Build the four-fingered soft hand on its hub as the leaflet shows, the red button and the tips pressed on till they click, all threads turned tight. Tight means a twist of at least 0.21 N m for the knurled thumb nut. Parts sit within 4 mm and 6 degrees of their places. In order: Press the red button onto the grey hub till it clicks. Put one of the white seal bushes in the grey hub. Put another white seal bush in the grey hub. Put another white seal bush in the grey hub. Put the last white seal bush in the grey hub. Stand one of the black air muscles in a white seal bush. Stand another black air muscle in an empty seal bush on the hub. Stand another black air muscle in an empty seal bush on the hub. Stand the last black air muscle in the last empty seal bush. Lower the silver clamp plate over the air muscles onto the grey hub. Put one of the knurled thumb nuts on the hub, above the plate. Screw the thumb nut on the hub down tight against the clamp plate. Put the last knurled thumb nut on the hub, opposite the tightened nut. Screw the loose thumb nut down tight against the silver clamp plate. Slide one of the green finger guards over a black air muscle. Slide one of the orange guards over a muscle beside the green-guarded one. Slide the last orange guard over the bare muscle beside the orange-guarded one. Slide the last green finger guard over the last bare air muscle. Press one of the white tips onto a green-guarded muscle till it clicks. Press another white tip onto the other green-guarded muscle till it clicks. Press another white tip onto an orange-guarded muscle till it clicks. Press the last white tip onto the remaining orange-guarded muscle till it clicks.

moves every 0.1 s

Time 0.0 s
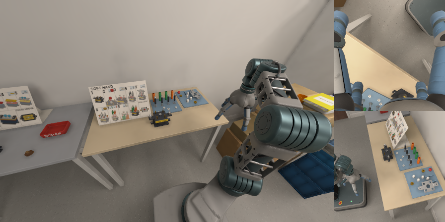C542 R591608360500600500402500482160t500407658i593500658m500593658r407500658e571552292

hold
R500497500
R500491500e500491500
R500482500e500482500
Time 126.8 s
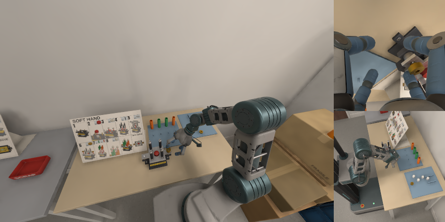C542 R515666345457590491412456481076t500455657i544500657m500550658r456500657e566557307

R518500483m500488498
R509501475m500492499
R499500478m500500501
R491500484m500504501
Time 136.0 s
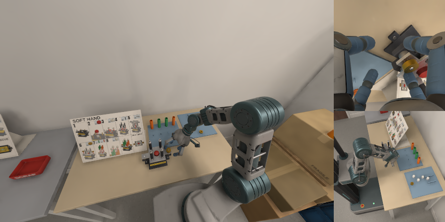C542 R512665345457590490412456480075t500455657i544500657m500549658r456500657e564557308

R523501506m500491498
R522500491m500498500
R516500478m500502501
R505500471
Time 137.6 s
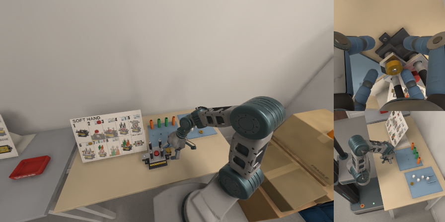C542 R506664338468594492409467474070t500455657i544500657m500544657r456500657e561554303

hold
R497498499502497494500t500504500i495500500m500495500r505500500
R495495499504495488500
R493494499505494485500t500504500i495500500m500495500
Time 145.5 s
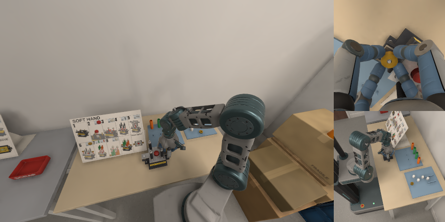C542 R503661337500600500400500496027t500477657i522500657m500523658r476500658e552554304

Rm500505500r495500500
hold
hold
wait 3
R500501500
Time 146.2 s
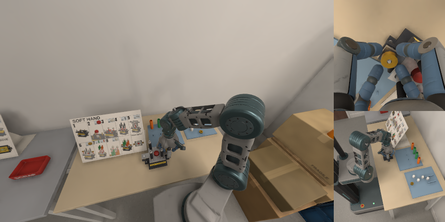C542 R503661337500600500400500497039t500471657i529500657m500529657r471500657e552554304

hold
hold
hold
R500494500t500492500i508500500m500508500r492500500
R500486500
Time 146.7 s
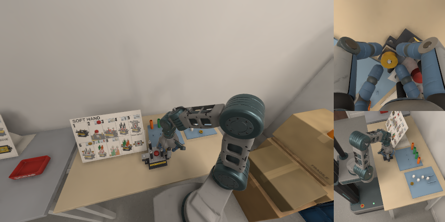C542 R503660337500600500400500497041t500470657i530500657m500530657r470500657e552554303

R500474500
R502463501500501500500
R508458506500504500500r499500500
R515460511500509500500
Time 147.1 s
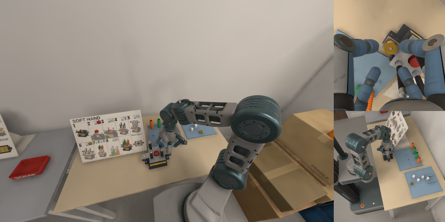C542 R504648338500600500400500498054t500463657i536500657m500537657r463500657e559552299

R522477517499514500500
R527496521499517499500
R530509524500518499500
R530513524500518500500
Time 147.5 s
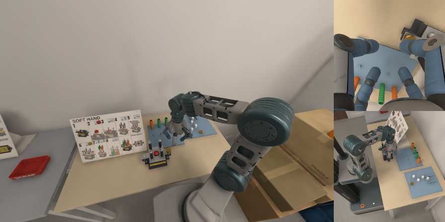C542 R513641345500600500402500519055t500463657i536500657m500537657r463500657e562552298

R530514523500518500500
R530514523500519500500
R530513523501519499500
R530513523501518499500
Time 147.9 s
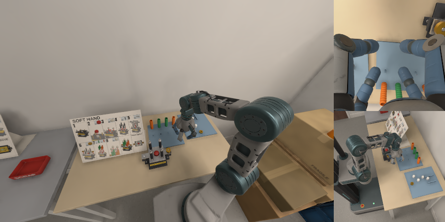C542 R526647356500600499411500545055t500463657i536500657m500537657r463500657e562553301

R529514523501518500500
R529514523501518500500e504507513
R530513523500518500500
R530513522500519500500
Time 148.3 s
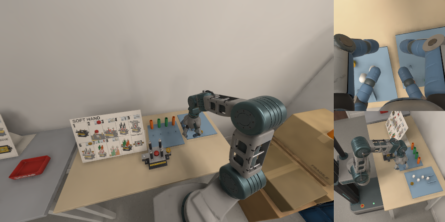C542 R540653367500600499428500570055t500463657i536500657m500537657r463500657e563556307

R529514524501519500500
R529514523501518500500
R530513523501518500500
R530513523500518500500
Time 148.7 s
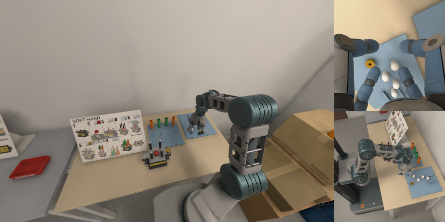C542 R553659377499600500450500587055t500463657i536500657m500537657r463500657e566559315

R529514523500518499500
R528514522501517499500
R526515520501516500500
R523516518501514500500
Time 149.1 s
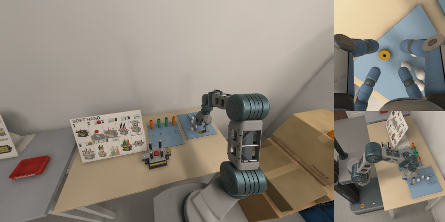C542 R565666386500600500473500596055t500463657i536500657m500537657r463500657e569563324

R516515512500510500500
R508512506500505500500
R502507502
R500502500501500499500
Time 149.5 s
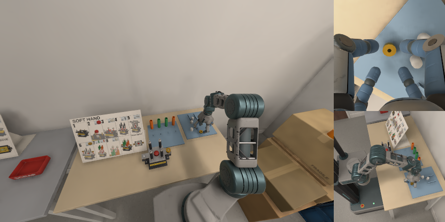C542 R569671390499600499483501599055t500463657i536500657m500537657r463500657e570567329

hold
hold
R500505500t500504500i496500500m500495500r505500500
R500510501
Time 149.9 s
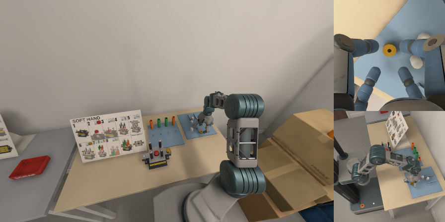C542 R569671390500600500483500599053t500464657i536500657m500536657r464500657e570567329

R500518501t500504500i496500500m500495500r505500500
R501522500t500504500i496500500m500495500r505500500
R501520500t500504500i496500500m500495500r505500500e502511506
R500514500t500504500i496500500m500495500r505500500
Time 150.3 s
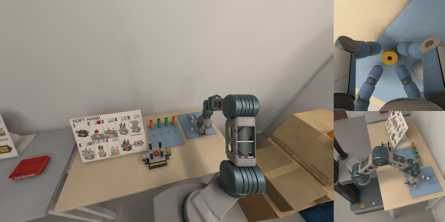C542 R569679390500600500483500598041t500469657i531500657m500530657r470500657e570570332

Rt500504500i496500500m500495500r505500500
Rt500504500i496500500m500495500r505500500
Rt500504500i496500500m500495500r505500500
R500500500t500504500i496500500m500495500r505500500
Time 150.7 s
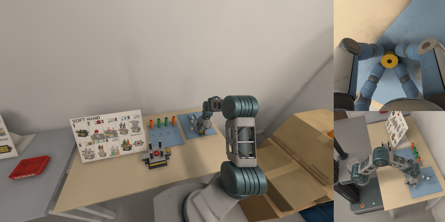C542 R569681390500600500483500598032t500474657i527500657m500525657r475500657e570571333

Rt500504500i496500500m500495500r505500500
Rt500504500i496500500m500499500r505500500
Rt500504500i496500500m500501500r499500500
Rt500499500i499500500m500498499r502500499
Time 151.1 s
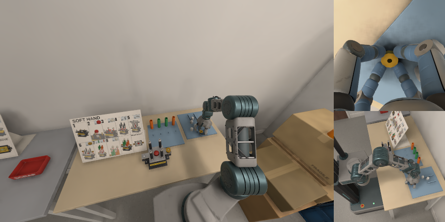C542 R569681390500600500483500598026t500478658i523500658m500523658r478500658e570571333

R500499500t500504498i493500497m500490496r509500496
R499494500t500507496i488500494m500485494r515500493
R497486498t500508496r515500493
R488476493500499500500m500488495
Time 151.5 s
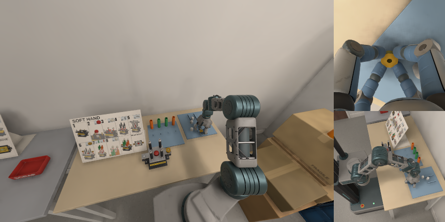C542 R568677389500600500483500598023t500479656i522500657m500520657r480500657e570570331

R478468488
R468466481500498500500m500488494
R461467477500497500500t500508497i487500494m500486493r515500493
R458470476499497500500t500509496i485500493m500484492r517500492
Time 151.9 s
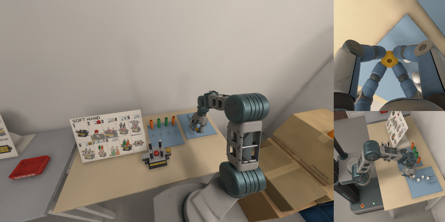C542 R556665382500600501480499598023t500479656i522500657m500520657r480500657e565561321

R457472475499498501500t500510495i483500491m500482491r519500490
R456474475499497501500
R456474474499497500500
R455475474499497500500r518499491
